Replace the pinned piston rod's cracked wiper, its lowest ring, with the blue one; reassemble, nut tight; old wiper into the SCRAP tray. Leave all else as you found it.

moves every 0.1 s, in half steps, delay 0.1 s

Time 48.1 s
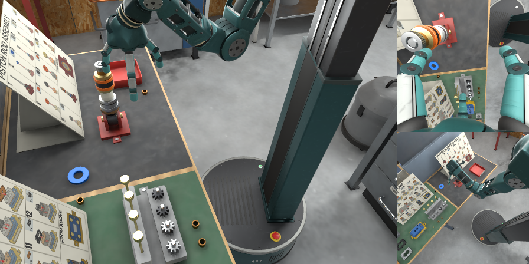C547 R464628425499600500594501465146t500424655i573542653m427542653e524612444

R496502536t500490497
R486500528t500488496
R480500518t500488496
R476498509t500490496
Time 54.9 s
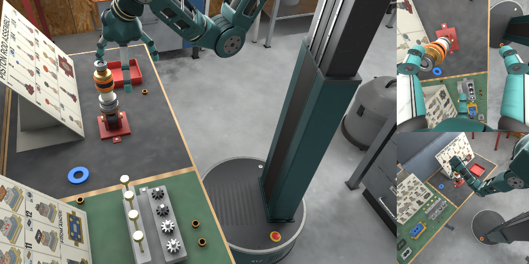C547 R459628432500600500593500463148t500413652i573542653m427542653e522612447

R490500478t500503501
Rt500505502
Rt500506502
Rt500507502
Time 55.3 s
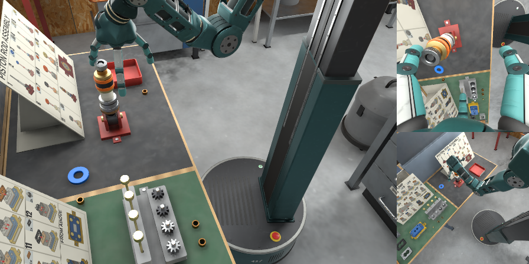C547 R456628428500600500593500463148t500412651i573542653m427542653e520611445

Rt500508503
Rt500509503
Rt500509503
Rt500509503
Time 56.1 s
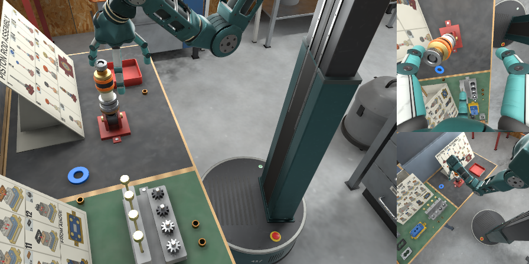C547 R455628429500600500593500464141t500415652i566538653m435538653e520610445

R446494521i491495500m509495500
R440492524i491495500m509495500
R449494520i491495500m509495500
R466496513i491495500m509495500
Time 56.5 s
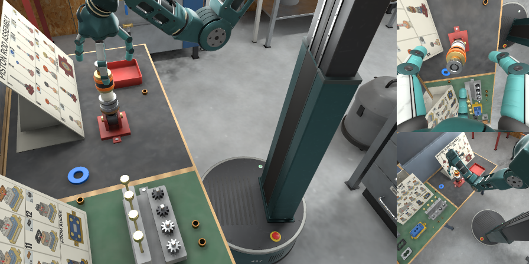C547 R444627433501600500593500464123t500416653i554531653m446531653e512607446

R482496506i490494500m510494500
Ri490494500m510494500
Ri490494500m510494500
Ri490494500m510494500
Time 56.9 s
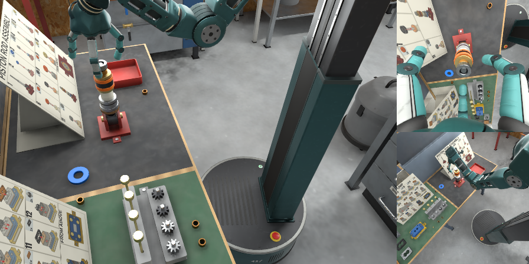C547 R441626435500600500593500464105t500416653i543525653m457525653e509605446

Ri489494500m511494500
Ri489494500m511494500
Rt500503500i495497500m505497500
Rt500515502i489494501m511494501
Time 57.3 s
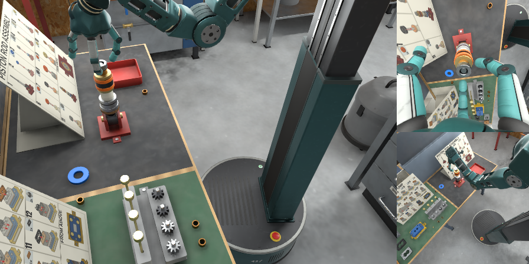C547 R441626435500600500593500463086t500416653i530517653m470517653e509605446

Rt500538506i489494501m511494501
Rt500538503i488493500m512493500
Rt500537498i490494498m510494498
Rt500533495i491495498m508495498
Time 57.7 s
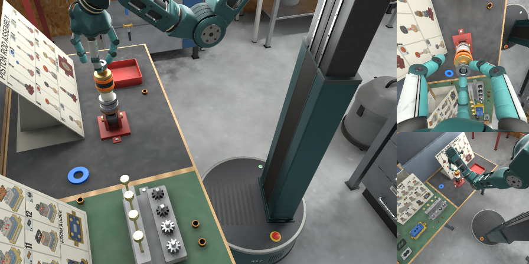C547 R441626435500600500593500463044t500456658i520511654m480511654e509605446

R500500502t500523496i488493496m511493496
hold
Rt500508498
Rt500512496
Rt500516494
hold
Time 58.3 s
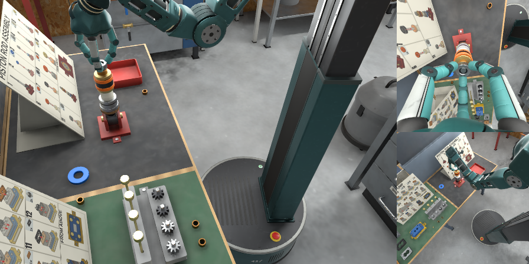C547 R441626435500600500593500463026t500480654i519511655m481511655e509605446

hold
R500502500500456500500t500505498i494496497m506496497
R500502500500418500500t500517492i478487488m522487488
R500498502500436500500t500529483i464479474m536479474
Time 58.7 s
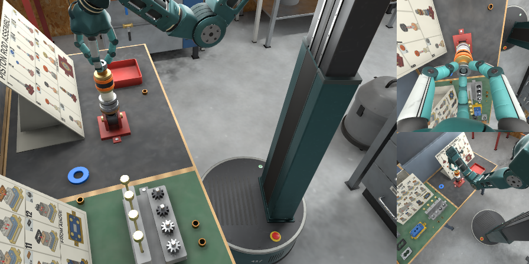C547 R441626435500600500597500474026t500481654i519511655m480511655e510605447

R500496502500474500500t500538474i455474460m544474461
R500494500i456475461
R500492500
hold
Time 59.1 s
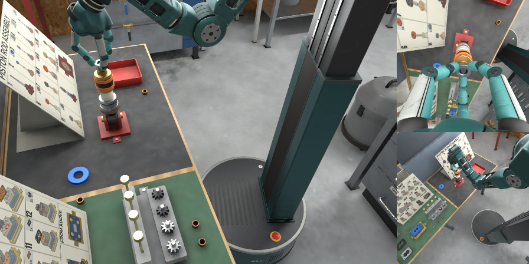C547 R441626435500600500600500503024t500482653i518510654m481511654e510606450

hold
hold
hold
R500488500
R502474502
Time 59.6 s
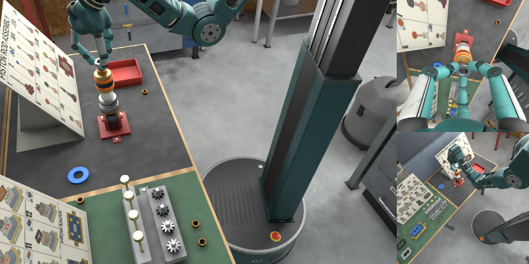C547 R441625435500600500600500503024t500482653i518510654m481511654e509606450

R508470510500502500500
R517478518500506500500
R529498529500510500500
R539520537500512500500
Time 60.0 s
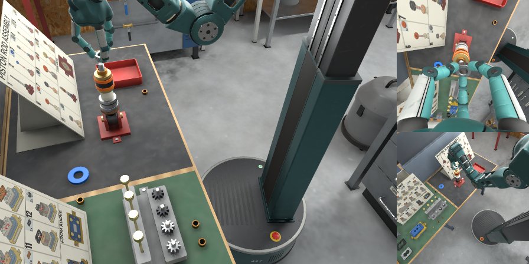C547 R443620437500600500600500500024t500482653i518510654m481511654e510606451

R546546543500512500500
R548568545500512500500
R539588539500510500500
R528600533500506500500
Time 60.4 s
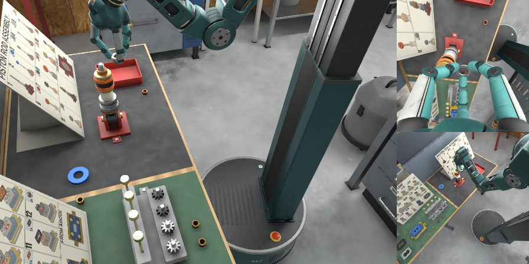C547 R452631446500600500600500491024t500482653i518510654m481511654e524614456

R523606527500504498500
R519606527
R519608527500504500500
R519606527
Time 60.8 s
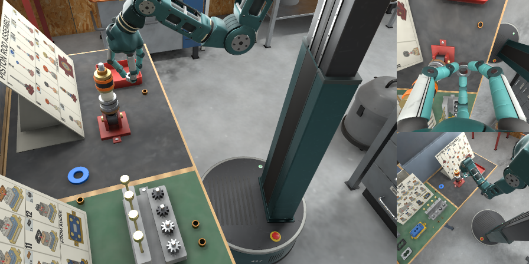C547 R457650451501600500599499489024t500482653i518510654m481511654e534618459

R519604527502504502500
R517598524
R515584517500502502500
R508566510
